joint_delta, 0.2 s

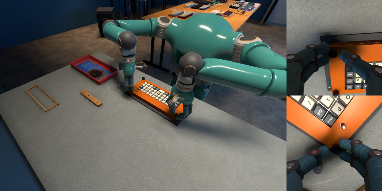R joints 112 62 -63 105 95 -98 29, 510 -142 47, 0 -1 -100, 76 65 0, 15, tips 0 -17 145, 12 16 147, -12 16 146. L joints 117 62 -70 104 -82 94 -28, 513 131 47, 0 0 -100, -11 -99 0, 15, tips 0 17 145, 12 -15 146, -12 -16 147. Torso joints 316. Base. Camera 889 248 501, -56 -45 -69, -63 77 1

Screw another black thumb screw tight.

R491495510496492491208501t500500500i500500500m500500500 L509503484499504489787499t500500500i500500500m500500500 T501 B500500500
